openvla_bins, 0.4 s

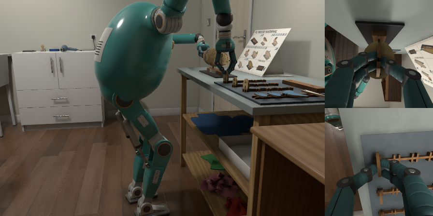R 297 -175 1307, 8 96 26, 99 -12 11, 3, tips 0 -10 146, 12 9 147, -12 11 147. L 298 -353 1866, 14 66 -74, 99 -5 14, 0, tips 0 9 145, 12 -8 146, -12 -9 146. Base. Camera 1017, -1 -97 -24

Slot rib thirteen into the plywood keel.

128 111 124 128 121 126 0 128 146 118 128 118 122 128 119 122 128 128 128 128 128 128 0 128 128 128 128 128 128 128 128 128 128 128 128
